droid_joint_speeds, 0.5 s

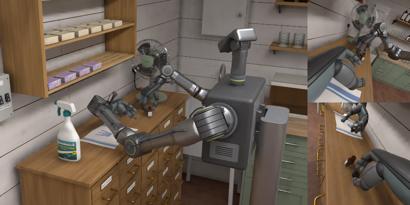R joints 30 53 99 78 -90 -26, 628 -430 30, 1 0 -100, 64 77 1, 32, tips 18 32 147, 28 82 149, 7 81 148, -12 48 77, -25 47 70. L joints 60 -9 58 69 -93 -2, 624 -198 78, -69 -45 -57, -49 87 -9, 50, tips 18 -22 148, 28 -89 149, 7 -90 149, -12 -48 79, -26 -47 71. Torso joints 915. Camera -201 1529 814, 36 -87 -33, -92 -39 2

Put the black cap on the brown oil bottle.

[-0.01, -0.02, -0.02, -0.01, 0.00, -0.02, 0.71, 0.000, 0.004, 0.001, 0.000, -0.006, 0.002, 0.000, -0.004, 0.001, 0.002, 0.000, 0.001, 0.000, 0.000, -0.002, 0.00, 0.00, -0.01, 0.00, 0.00, 0.00, 0.56, 0.000, 0.000, 0.000, 0.000, 0.000, 0.000, 0.000, 0.000, 0.000, 0.000, 0.000, 0.000, 0.000, 0.000, 0.000, 0.000]
